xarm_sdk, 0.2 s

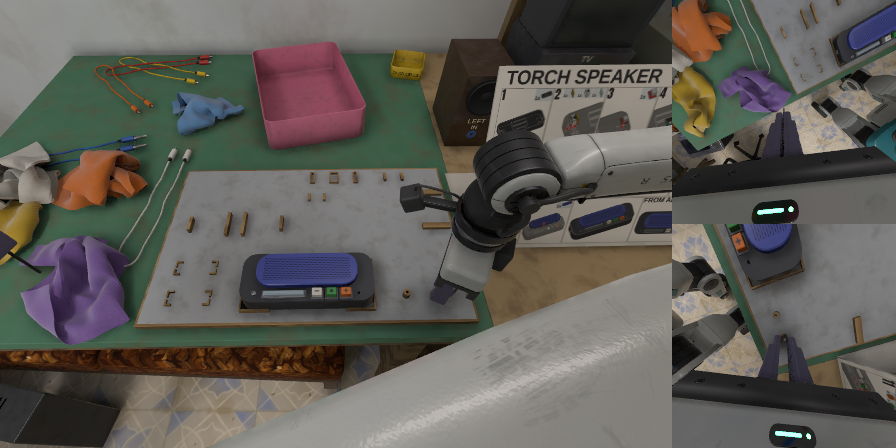R 283 -257 37, 0 0 -100, 69 -72 0, 14. L 435 245 228, 0 0 -100, -63 -78 0, 2. Base. Head -21 54. Camera 138 -26 514, 55 -21 -81, -35 -94 0
right.set_servo_cartesian([282.7, -257.3, 37.2, 179.9, -0.1, 43.8])
right.set_gripper_position(93)
left.set_servo_cartesian([435.1, 245.5, 227.9, -180.0, 0.0, -39.1])
left.set_gripper_position(14)
base.move(0.0, 0.0, 0.0)
head.move(-20.6, 54.1)

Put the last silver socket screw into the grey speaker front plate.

right.set_servo_cartesian([282.9, -257.3, 37.5, 179.9, -0.1, 43.8])
right.set_gripper_position(0)
left.set_gripper_position(0)
head.move(-20.7, 54.1)
